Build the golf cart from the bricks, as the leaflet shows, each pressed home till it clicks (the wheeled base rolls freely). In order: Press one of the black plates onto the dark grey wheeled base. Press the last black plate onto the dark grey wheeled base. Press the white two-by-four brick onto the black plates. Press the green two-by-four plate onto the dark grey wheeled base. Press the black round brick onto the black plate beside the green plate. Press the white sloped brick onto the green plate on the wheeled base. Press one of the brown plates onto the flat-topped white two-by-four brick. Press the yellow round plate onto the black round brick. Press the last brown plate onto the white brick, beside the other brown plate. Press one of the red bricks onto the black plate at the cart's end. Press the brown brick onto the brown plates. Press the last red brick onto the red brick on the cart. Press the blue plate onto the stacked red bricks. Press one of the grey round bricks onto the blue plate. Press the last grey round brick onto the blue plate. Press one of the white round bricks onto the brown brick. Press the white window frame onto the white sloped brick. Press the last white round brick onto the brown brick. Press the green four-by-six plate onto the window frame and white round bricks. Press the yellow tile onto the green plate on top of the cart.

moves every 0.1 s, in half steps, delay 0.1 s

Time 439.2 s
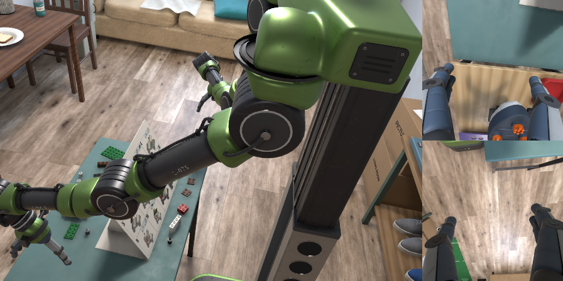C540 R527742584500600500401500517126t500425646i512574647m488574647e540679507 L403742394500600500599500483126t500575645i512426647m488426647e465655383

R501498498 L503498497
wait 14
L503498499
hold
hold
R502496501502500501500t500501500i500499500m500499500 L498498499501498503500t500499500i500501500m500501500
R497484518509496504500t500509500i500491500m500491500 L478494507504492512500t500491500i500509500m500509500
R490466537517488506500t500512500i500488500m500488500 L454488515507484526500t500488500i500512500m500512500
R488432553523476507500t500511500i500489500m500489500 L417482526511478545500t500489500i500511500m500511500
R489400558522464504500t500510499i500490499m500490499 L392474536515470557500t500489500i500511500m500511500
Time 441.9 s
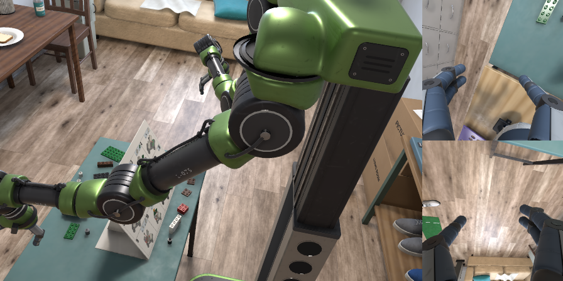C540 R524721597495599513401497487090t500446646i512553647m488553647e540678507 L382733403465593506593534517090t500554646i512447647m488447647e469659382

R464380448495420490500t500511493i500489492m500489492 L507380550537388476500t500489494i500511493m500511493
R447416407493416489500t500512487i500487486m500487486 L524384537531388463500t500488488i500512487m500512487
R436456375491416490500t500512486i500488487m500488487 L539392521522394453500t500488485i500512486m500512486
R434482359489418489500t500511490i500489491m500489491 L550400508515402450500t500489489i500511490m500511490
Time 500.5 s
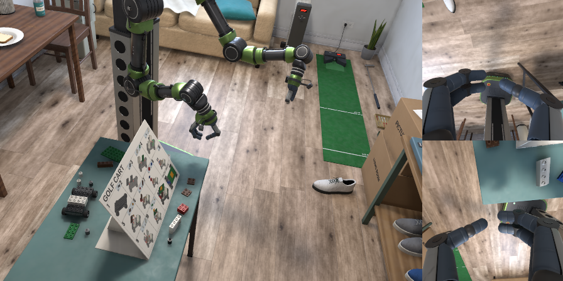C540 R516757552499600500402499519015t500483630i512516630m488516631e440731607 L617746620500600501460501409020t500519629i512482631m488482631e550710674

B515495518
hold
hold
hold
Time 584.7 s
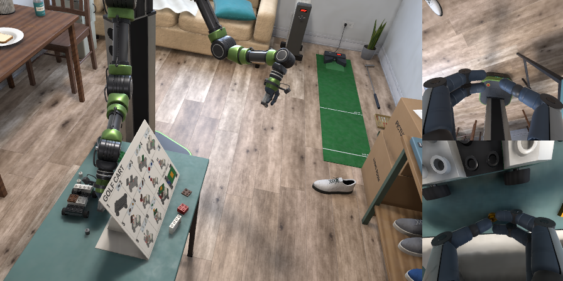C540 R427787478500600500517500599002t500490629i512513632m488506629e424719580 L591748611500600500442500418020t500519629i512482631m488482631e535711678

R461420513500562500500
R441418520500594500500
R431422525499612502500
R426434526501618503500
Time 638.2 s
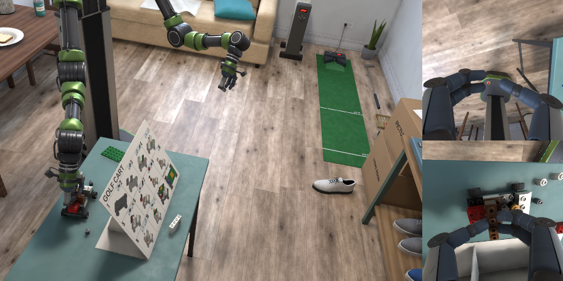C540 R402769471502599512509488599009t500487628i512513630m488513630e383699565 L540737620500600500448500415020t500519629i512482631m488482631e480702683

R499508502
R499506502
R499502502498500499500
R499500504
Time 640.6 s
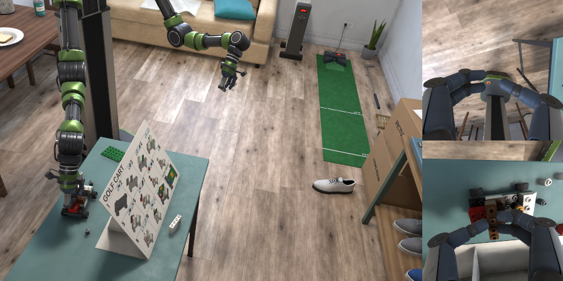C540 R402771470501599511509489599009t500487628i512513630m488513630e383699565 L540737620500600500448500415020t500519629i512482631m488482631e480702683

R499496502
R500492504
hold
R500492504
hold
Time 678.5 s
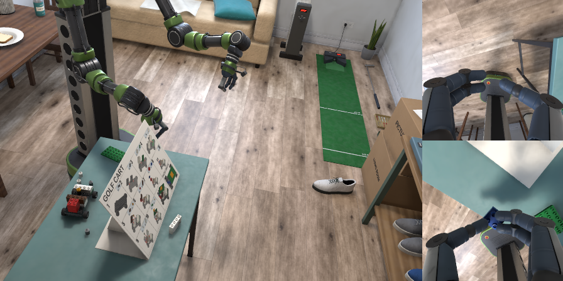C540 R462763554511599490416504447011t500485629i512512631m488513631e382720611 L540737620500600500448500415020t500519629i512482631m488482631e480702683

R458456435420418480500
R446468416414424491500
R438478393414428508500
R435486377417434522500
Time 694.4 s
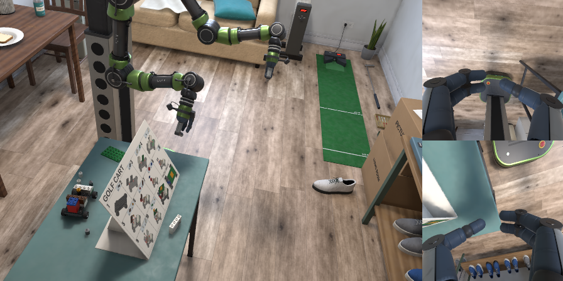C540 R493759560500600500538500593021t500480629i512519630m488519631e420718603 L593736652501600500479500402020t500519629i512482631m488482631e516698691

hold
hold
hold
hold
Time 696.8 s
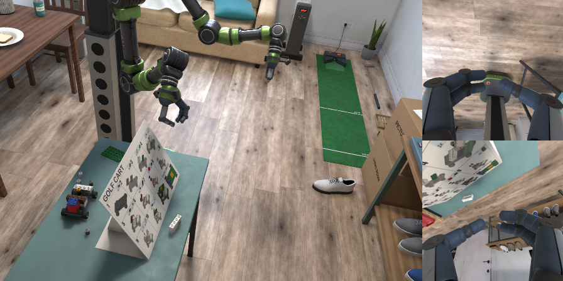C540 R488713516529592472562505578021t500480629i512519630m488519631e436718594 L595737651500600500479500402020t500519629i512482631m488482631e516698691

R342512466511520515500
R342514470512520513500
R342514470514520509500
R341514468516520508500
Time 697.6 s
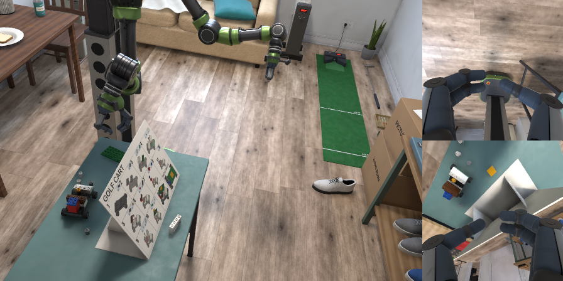C540 R432717502512598483578501562021t500480629i512519630m488519631e432718588 L595737651500600500479500402020t500519629i512482631m488482631e516698691

R377568462519522501500
R408606482519520501500
R445636505517520500500
R471652521515518499500
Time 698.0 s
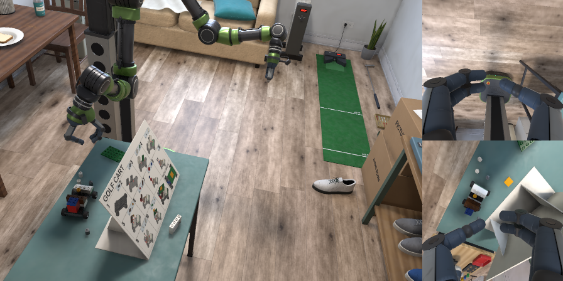C540 R410727495511599493586494551021t500480629i512519630m488519631e429717581 L594737651500600500479500402020t500519629i512482631m488482631e516698691

R487658529513518501500
R492658531510516502500
R494652528509516504500
R495642526507514503500
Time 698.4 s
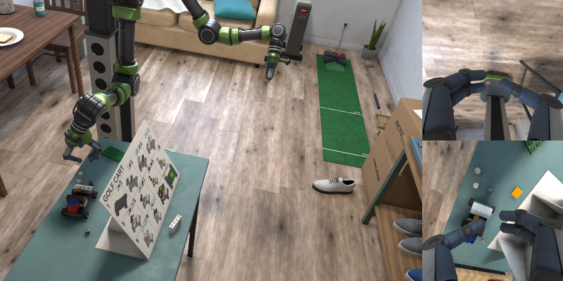C540 R406753499511599501591490541021t500480629i512519630m488519631e429718588 L595737651500600500479500402020t500519629i512482631m488482631e516698691

R495618518
R498592512502504501500
R498556506500502500500
R499530504
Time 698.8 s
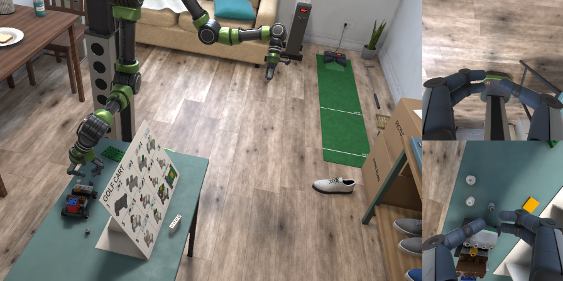C540 R405773502510599504593490536021t500480629i512519630m488519631e430718591 L595737651500600500479500402020t500519629i512482631m488482631e516698691

hold
R499504502
hold
hold
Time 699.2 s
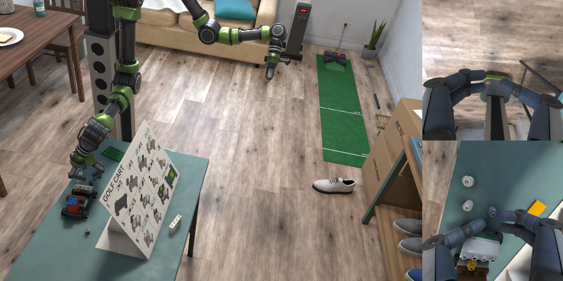C540 R405779502510599504593490535021t500480629i512519630m488519631e430718591 L595737651500600500479500402020t500519629i512482631m488482631e516698691

hold
R499510504
R499522504
R499528504
R497528501
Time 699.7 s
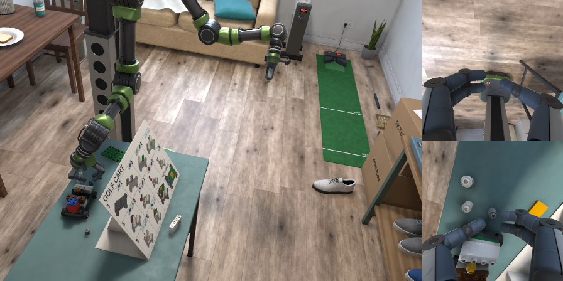C540 R405781502510599504593490535021t500480629i512519630m488519631e430718591 L595737651500600500479500402020t500519629i512482631m488482631e516698691

R497522501
R497516501
R499510502
R499504502
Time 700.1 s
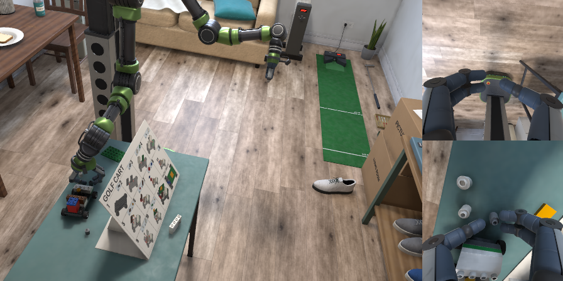C540 R405785502510599504593490535021t500480629i512519630m488519631e430718591 L595737651500600500479500402020t500519629i512482631m488482631e516698691

hold
hold
Rt500505500i500495500m500495499
hold
Ri500495500m500495499
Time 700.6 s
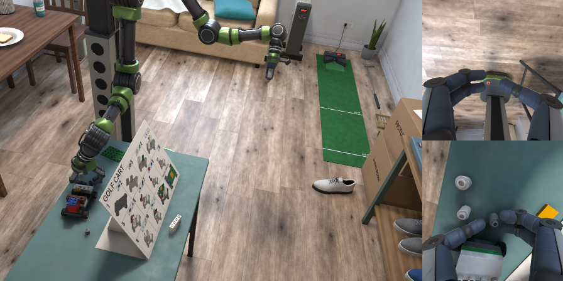C540 R405786502510599504593490535020t500481629i512518630m488518631e430718591 L595737651500600500479500402020t500519629i512482631m488482631e516698691

Rt500505500i500495500m500495500
Rt500505500i500495500m500495500
Ri500495500
Rt500501500i500499500m500499500
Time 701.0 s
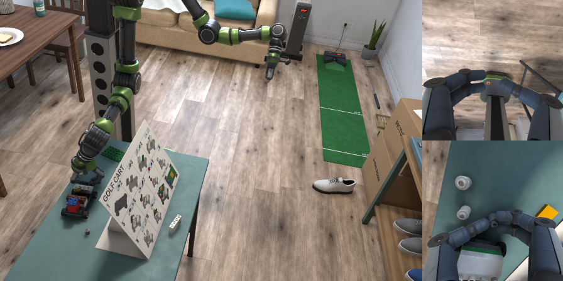C540 R405786502510599504593490535008t500487629i512512631m488512631e430718591 L595737651500600500479500402020t500519629i512482631m488482631e516698691

Rt500502498i500499499m500499499
hold
Rt500504498i500497498m500497499
Rt500503499
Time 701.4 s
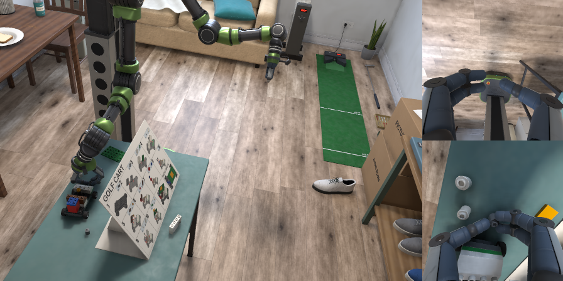C540 R405786502510599504593490535007t500487629i512512631m488512631e430718591 L595737651500600500479500402020t500519629i512482631m488482631e516698691

hold
hold
R499476502
R498450499500498500500
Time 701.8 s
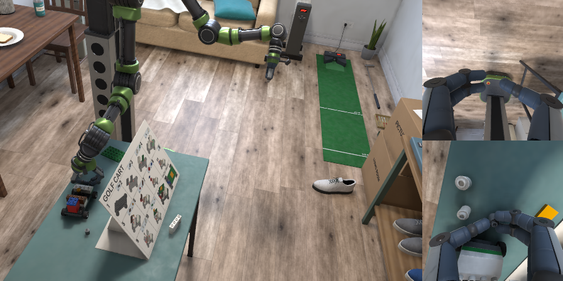C540 R405786502510599504593490535006t500488629i512511631m488511631e430718591 L595737651500600500479500402020t500519629i512482631m488482631e516698691

R498412493500494500500
R499388480501488498500
R498384450501484498500
R495398417503480499500
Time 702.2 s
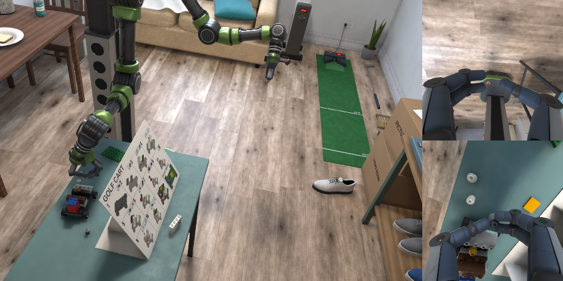C540 R405774501509599504592490538006t500488629i512511631m488511631e430718591 L595737651500600500479500402020t500519629i512482631m488482631e516698691

R492432386503478499500
R491462366503478497500
R490486363501480496500
R489494372501484498500
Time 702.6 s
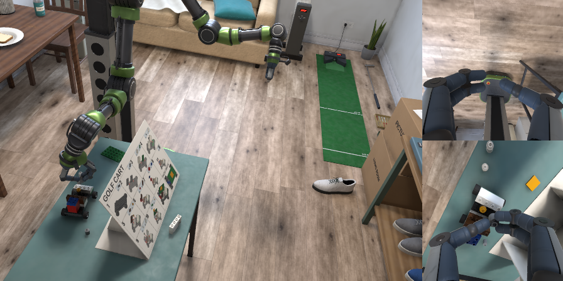C540 R404760481510599507586488550006t500488629i512511630m488511631e427715573 L595737651500600500479500402020t500519629i512482631m488482631e516698691

R490502398500488500500
R492506424
R495510457498496499500
R496508481
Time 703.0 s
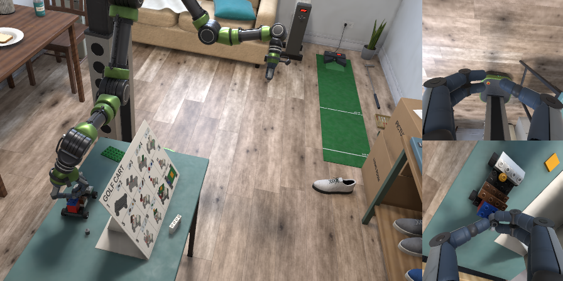C540 R403761463510599509582487555006t500488629i512511630m488511631e424707555 L595737651500600500479500402020t500519629i512482631m488482631e516698691

R497506497
R497504501
R499502502
hold
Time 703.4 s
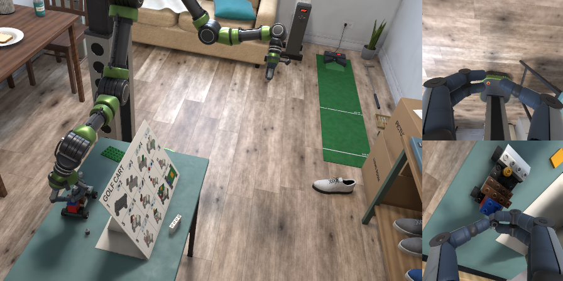C540 R403762462510599508582487556006t500488629i512511630m488511631e424706552 L595737651500600500479500402020t500519629i512482631m488482631e516698691

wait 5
R499498504
hold
hold
hold
R497498503497500501500
R497498503495500502500
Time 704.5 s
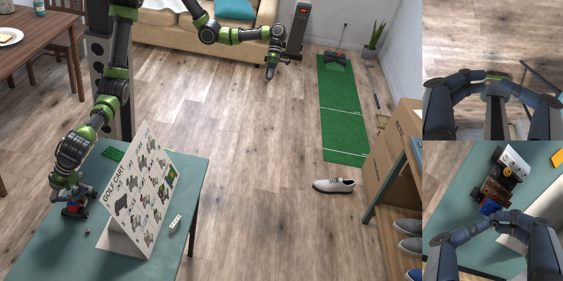C540 R403762462510599508582487556006t500488629i512511630m488511631e424706553 L595737651500600500479500402020t500519629i512482631m488482631e516698691

R499500504
R499502502
R499504502498500499500
R499504502
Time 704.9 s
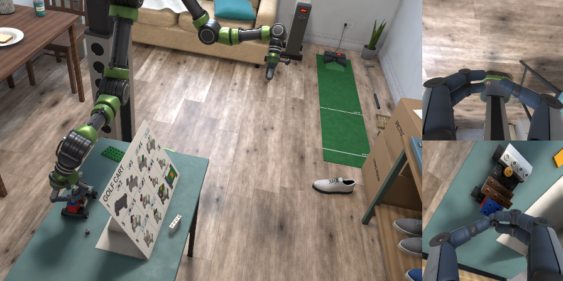C540 R402763462509599506582489556006t500488629i512511630m488511631e424707554 L595737651500600500479500402020t500519629i512482631m488482631e516698691

R499504502
R499504502
hold
hold
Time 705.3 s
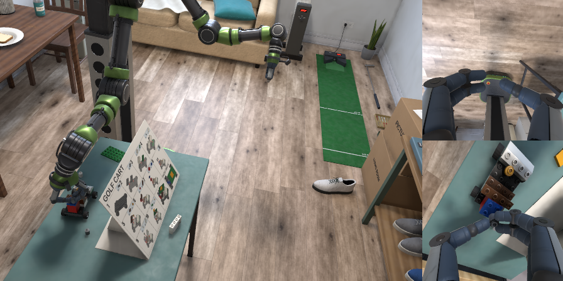C540 R403764462510599506582489556006t500488629i512511630m488511631e424707554 L595737651500600500479500402020t500519629i512482631m488482631e516698691

R499500504
hold
hold
hold
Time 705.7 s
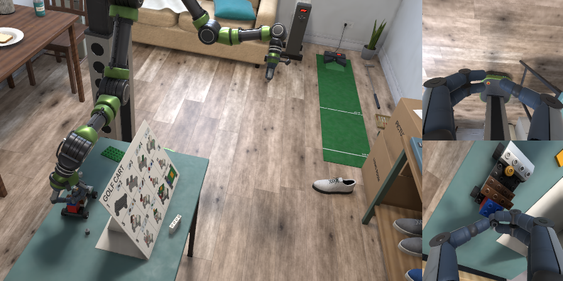C540 R403764462510599506582489556006t500488629i512511630m488511631e424707554 L595737651500600500479500402020t500519629i512482631m488482631e516698691

hold
Ri500498500m500497498
R497502501t500504498i500497499m500496497
R499506502t500505497i500496499m500495497
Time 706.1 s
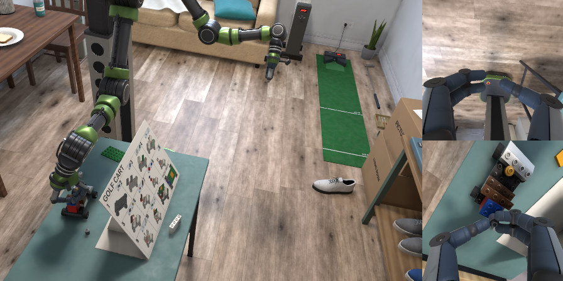C540 R403764462510599506582489556006t500488629i512511631m488511631e424707554 L595737651500600500479500402020t500519629i512482631m488482631e516698691

R499510504t500504498m500496498
R498512506499500497500t500504498i500496498
R498510506498500495500t500504498m500495498
R498506506496500494500
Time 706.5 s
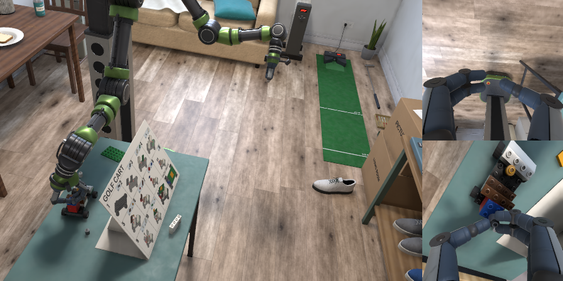C540 R403765462510599505582489556005t500488629i512511631m488511630e424707554 L595737651500600500479500402020t500519629i512482631m488482631e516698691

R499504504
R499502502502500501500
R498500499503500503500
hold
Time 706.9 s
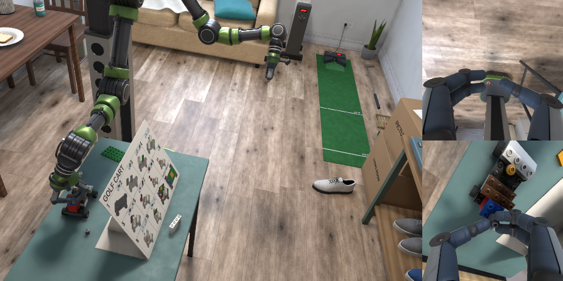C540 R403765462512599505582488556005t500489628i512511631m488511630e424707555 L595737651500600500479500402020t500519629i512482631m488482631e516698691

R499500502
hold
R499500504
hold
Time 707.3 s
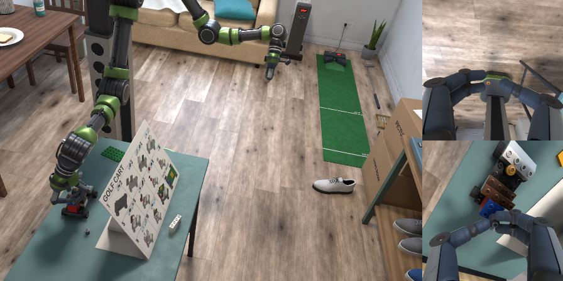C540 R403765462511599505582488556005t500489628i512511631m488511630e424707555 L595737651500600500479500402020t500519629i512482631m488482631e516698691

hold
hold
hold
hold
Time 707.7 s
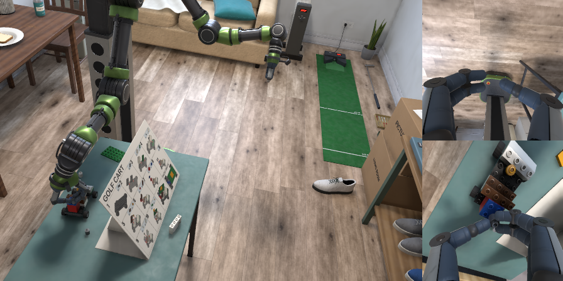C540 R403765462511599505582488556005t500489628i512511631m488511630e424707555 L595737651500600500479500402020t500519629i512482631m488482631e516698691

hold
R499504504505500498500
R499508504508500497500
R499508504508500497500
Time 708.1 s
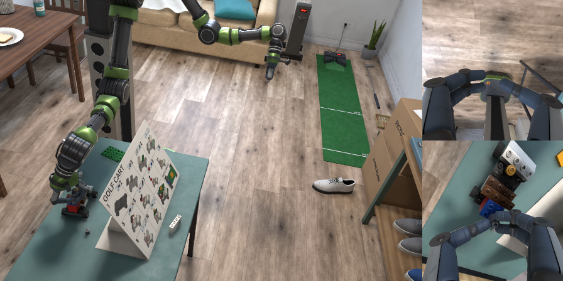C540 R403765462511599507582487556005t500489628i512511631m488511630e424707554 L595737651500600500479500402020t500519629i512482631m488482631e516698691

R499508504
hold
hold
R497502501
R497500501
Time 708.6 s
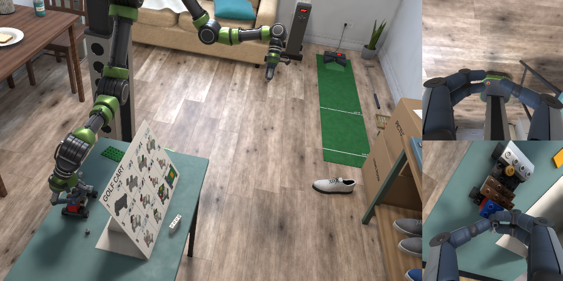C540 R403766462512599509582485556005t500489628i512511630m488511630e423706552 L595737651500600500479500402020t500519629i512482631m488482631e516698691

R498498499t500503500i500495498
hold
hold
R499500504
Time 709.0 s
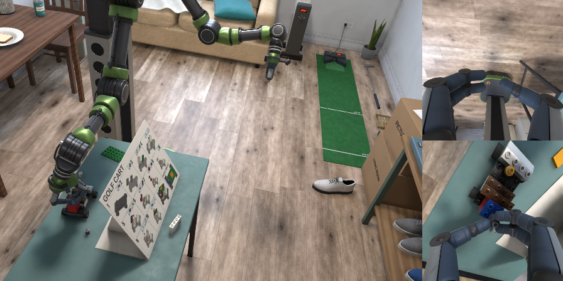C540 R402765462512599509582485556005t500489629i512511631m488511630e423705552 L595737651500600500479500402020t500519629i512482631m488482631e516698691

hold
hold
hold
hold
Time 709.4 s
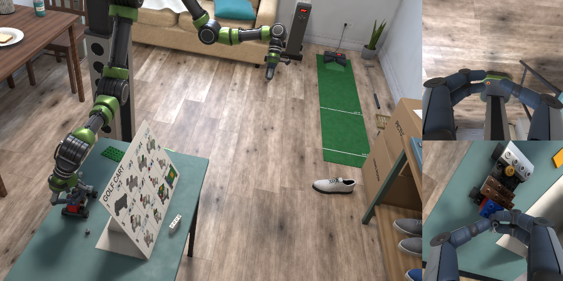C540 R402765462512599509582485556005t500489629i512511631m488511630e423705552 L595737651500600500479500402020t500519629i512482631m488482631e516698691

R497498501t500502499i500497498m500497498
R498496499t500499500i500499500m500499500
R498494499t500498500i500502500m500502500
Rt500497500i500503500m500503500
R499494502t500497500i500504500m500504500
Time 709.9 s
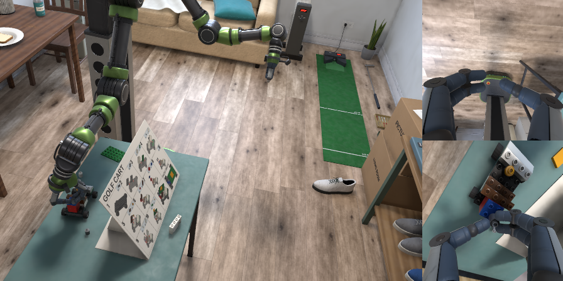C540 R402765462512599509582485556006t500488629i512512631m488511631e423705552 L595737651500600500479500402020t500519629i512482631m488482631e516698691

R500488500
R506472496500496500500
R515458482500490500500t500499500
R543468450497464501500
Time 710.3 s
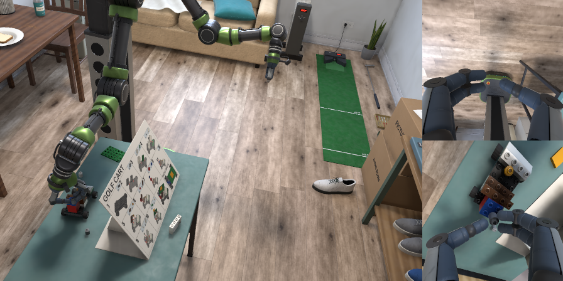C540 R403763462512599509581485556013t500485629i512515631m488515631e423705552 L595737651500600500479500402020t500519629i512482631m488482631e516698691

R564496422495434502500
R570546417494412504500
R558584432492410503500
R536596460493432502500
